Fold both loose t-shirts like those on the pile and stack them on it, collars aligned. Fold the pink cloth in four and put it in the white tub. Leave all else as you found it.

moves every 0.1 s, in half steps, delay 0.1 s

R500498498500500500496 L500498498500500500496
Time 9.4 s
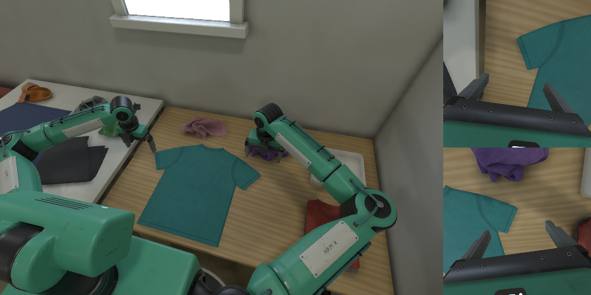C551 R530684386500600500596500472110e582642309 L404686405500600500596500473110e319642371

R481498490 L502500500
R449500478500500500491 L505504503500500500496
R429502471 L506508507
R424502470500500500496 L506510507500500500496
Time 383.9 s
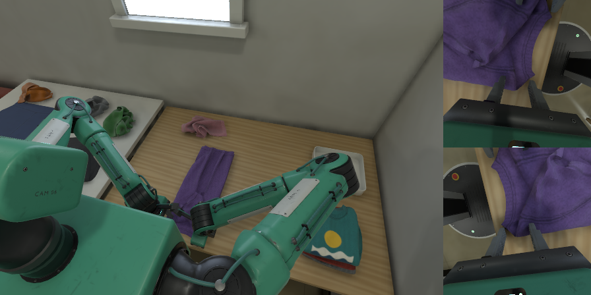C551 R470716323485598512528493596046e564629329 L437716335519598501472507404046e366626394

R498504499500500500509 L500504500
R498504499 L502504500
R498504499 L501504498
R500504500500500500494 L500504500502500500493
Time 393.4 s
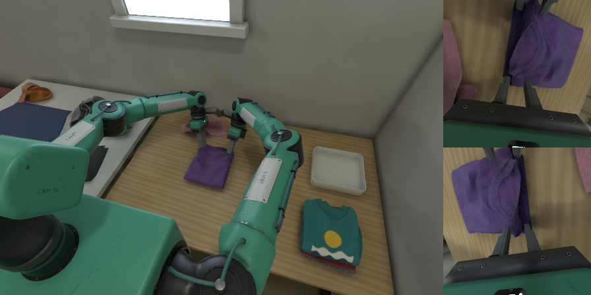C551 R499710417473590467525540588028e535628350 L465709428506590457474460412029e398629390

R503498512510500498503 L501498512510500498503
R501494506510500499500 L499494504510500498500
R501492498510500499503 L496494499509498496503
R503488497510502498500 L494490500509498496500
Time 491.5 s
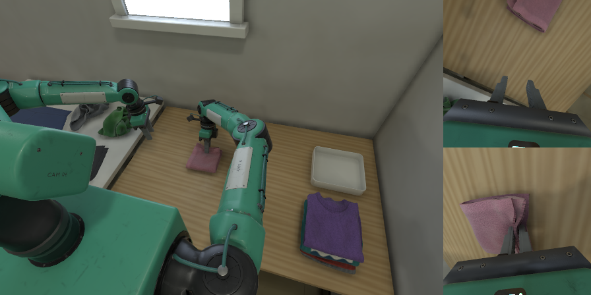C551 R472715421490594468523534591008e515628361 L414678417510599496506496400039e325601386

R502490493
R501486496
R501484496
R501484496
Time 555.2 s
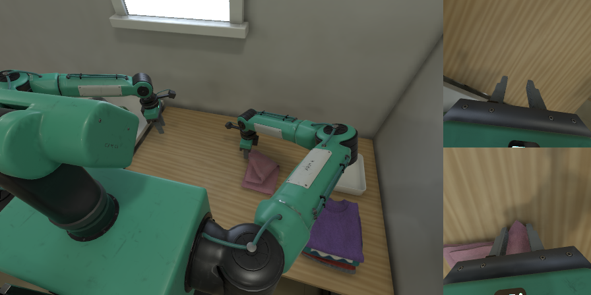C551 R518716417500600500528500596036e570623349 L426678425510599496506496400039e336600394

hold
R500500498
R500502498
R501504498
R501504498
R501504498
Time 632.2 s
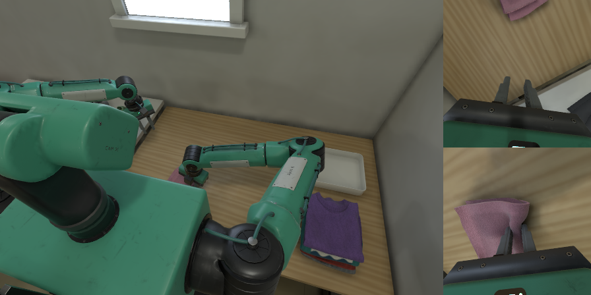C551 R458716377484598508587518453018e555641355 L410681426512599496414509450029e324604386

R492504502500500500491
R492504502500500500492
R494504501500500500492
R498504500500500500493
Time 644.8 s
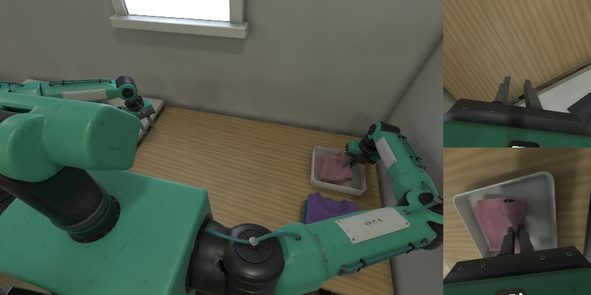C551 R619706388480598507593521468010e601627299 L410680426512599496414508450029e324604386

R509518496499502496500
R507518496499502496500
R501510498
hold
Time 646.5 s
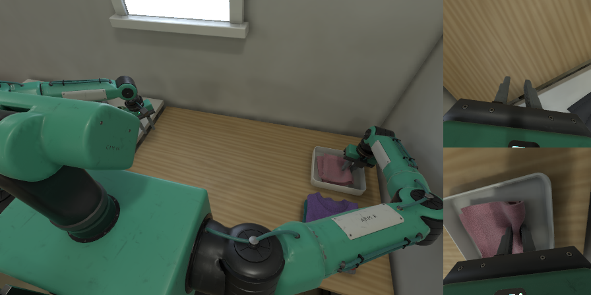C551 R621713388485599505594515468020e600628301 L410681426512599496414509450029e324604386

hold
R501498498500500498509
R501498498499500496500
R503498497499500496507
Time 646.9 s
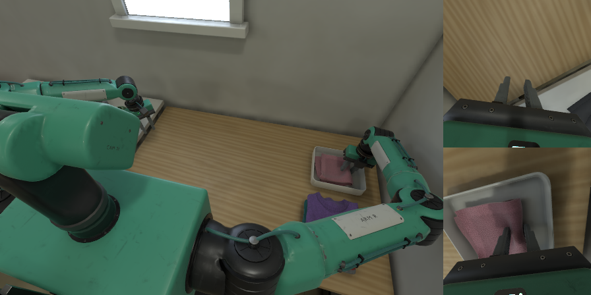C551 R621713388486599505594514468027e600628301 L410681426512599496414508450029e324604386

R503498497
R501498498500500498500
hold
R500496498500500498500
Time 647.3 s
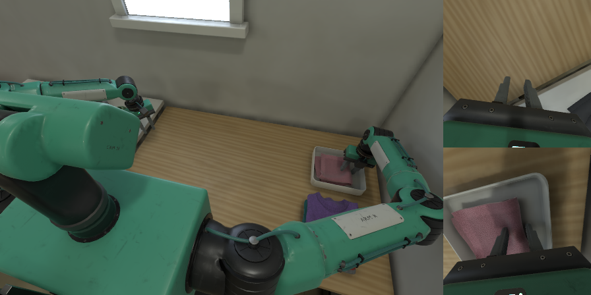C551 R622713387488599504594512468034e600628301 L410681426512599496414508450029e324604386

R500492498
R500486498500500498500
R500478498500500498500
R500470498500500498500
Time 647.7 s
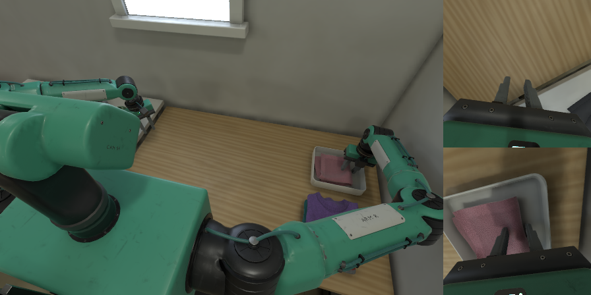C551 R622712387489599503594511468034e600628301 L410681426512599496414508450029e324604386

R500462498499500496500
R500460498
R500460498500500498500
R498462499500500498503
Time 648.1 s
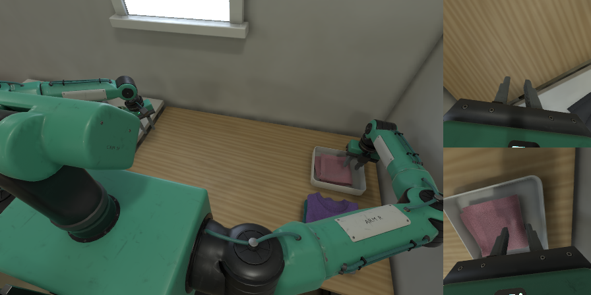C551 R622704387491600503594509468034e601625299 L410681426512599496414508450029e324604386

R496464499499500496500
R494464500499500494500
R490464501499500494500
R485464498497500495500
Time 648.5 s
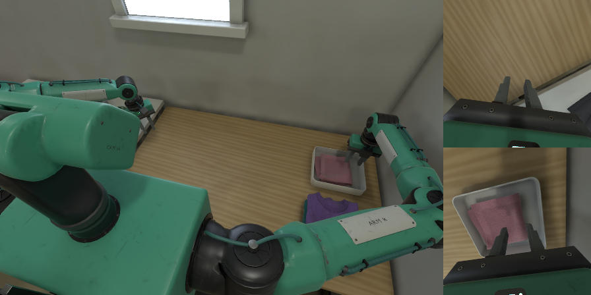C551 R622697387494600502594506468037e602622298 L410681426512599496414508450029e324604386

R481464499499500494500e502480500
R479462499499500494503
R479460499499500494500
R477462500499500496500
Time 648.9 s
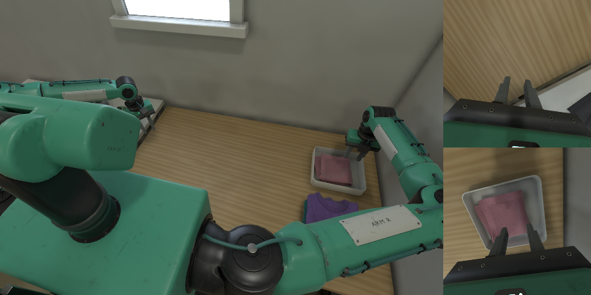C551 R618689387499600501595501468037e602618297 L410681426512599496414508450029e324604386

R483478498498500499500
hold
hold
R500498498
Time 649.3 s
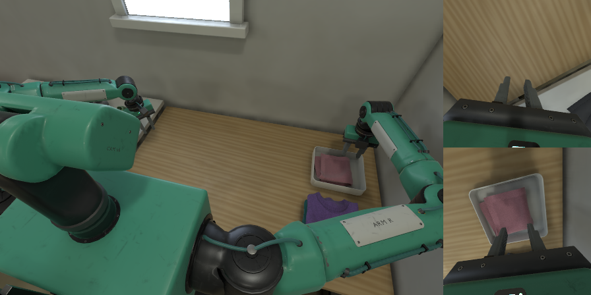C551 R615685388500600500595500467040e603617296 L410681426512599496414508450029e324604386

hold
hold
R469492510502500500504
R441486519504500499508
R427484522
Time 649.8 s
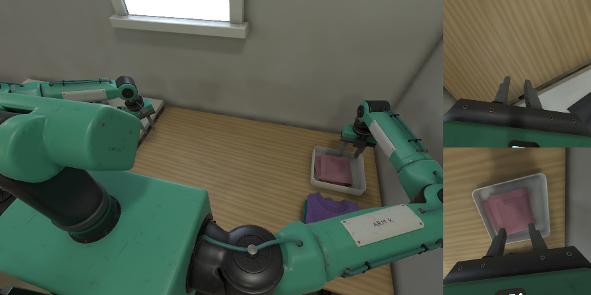C551 R611685389500600500595500467048e603617297 L410680426512599496414508450029e324604386

R429484522501500498504
R431484520504500499500e494496524
R431484520504500499504e493494522
R432484517504500499500e492496527
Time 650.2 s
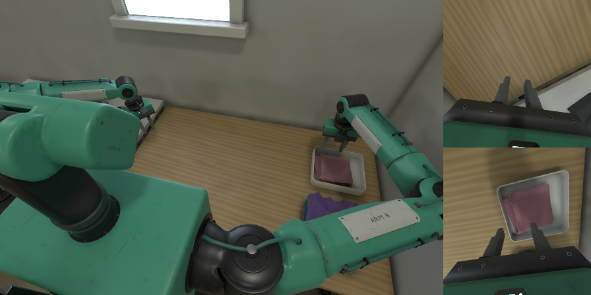C551 R597682394501600503595500467056e602616300 L410680426512599496414509450029e324604386

R430484518502500500504e491498529
R432484517502500500500e491494529
R432484517502500500500
R433482513
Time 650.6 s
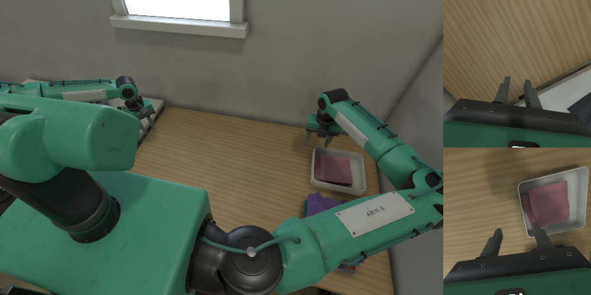C551 R582679399502600504595499467060e600615305 L410681426512599496414508450029e324604386

R431482511502500501505
R430484507502498501500
R431486503
R429484497500498500500
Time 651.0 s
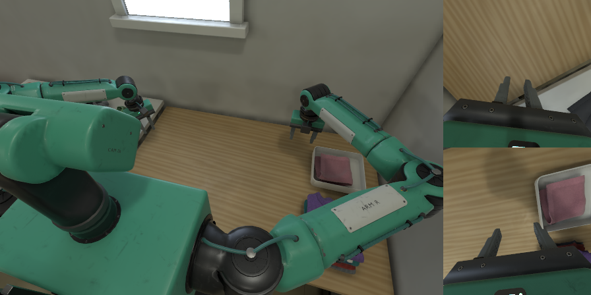C551 R567675401502600506595500468065e598614310 L410680426512599496414509450029e324605386

R428484493500498500505
R427484490e488492526
R428484485500498500500e486488528
R425484482
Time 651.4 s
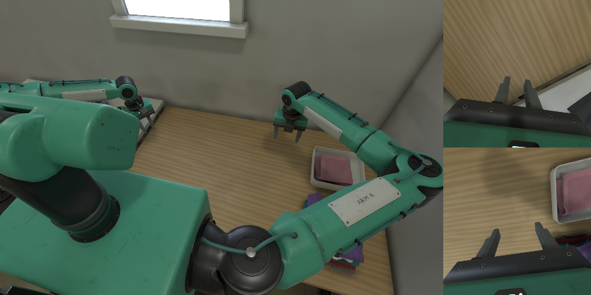C551 R552672400502600506595500469070e596613315 L410680426512599496414509450029e324604386

R426484477498498500505
R426482475
R427484473500498500500
R426484469
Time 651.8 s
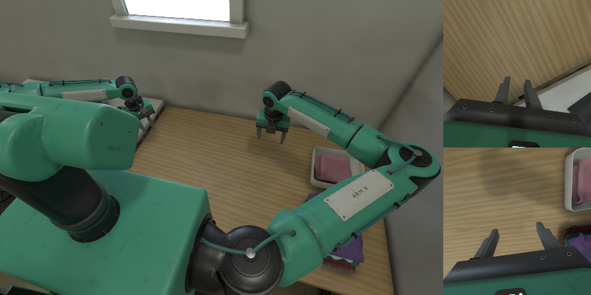C551 R535669396502600505595499470075e594612320 L410681426512599496414509450029e324604386

R426484467500498500505
R423484466
R430486466500498502500e477492533
R457490478e485494520
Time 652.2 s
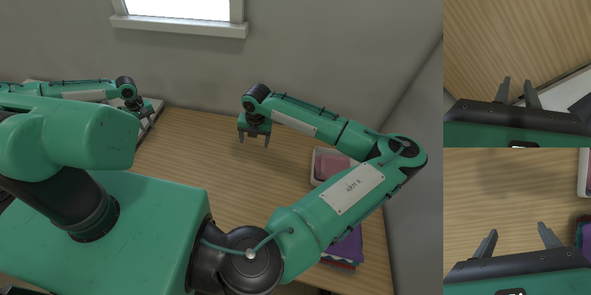C551 R519666390502600506596499471080e590611327 L410681426512599496414509450029e324604386

R487496491e494498508
hold
hold
hold
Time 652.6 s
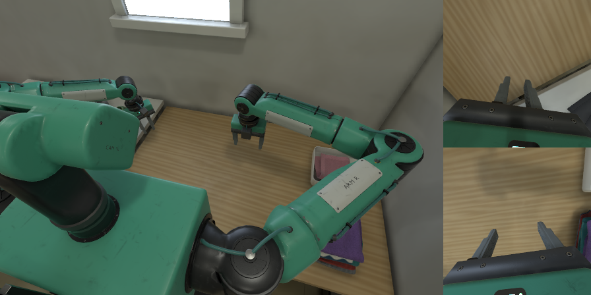C551 R516665388502600506596500472080e589610329 L410681426512599496414509450029e324604386

R500498498
hold
hold
hold
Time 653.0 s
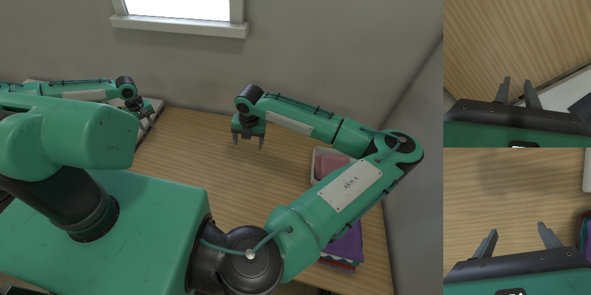C551 R515665388502600506596500472080e589610329 L410681426512599496414509450029e324604386

hold
hold
hold
hold
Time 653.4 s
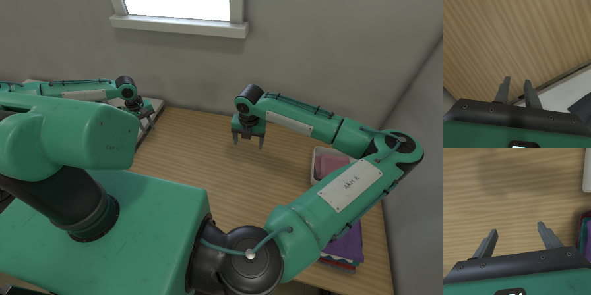C551 R516665388502600506596500472080e589610329 L410681426512599496414509450029e324604386

done
